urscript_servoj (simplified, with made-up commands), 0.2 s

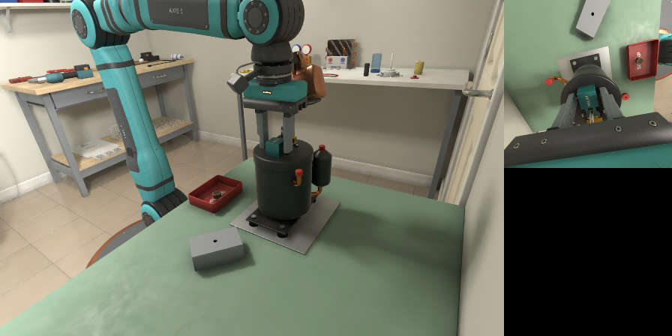R joints 24 -13 110 0 83 -93, 483 -189 187, 0 0 -100, -94 35 0, 44. Camera 572 -704 407, -24 86 -46, 97 23 -7
servoj([0.4214, -0.2263, 1.9124, 0.0004, 1.4549, -1.6309])
rq_move(154)

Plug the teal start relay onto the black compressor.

servoj([0.4215, -0.2265, 1.9119, 0.0014, 1.4545, -1.6312])
rq_move(149)
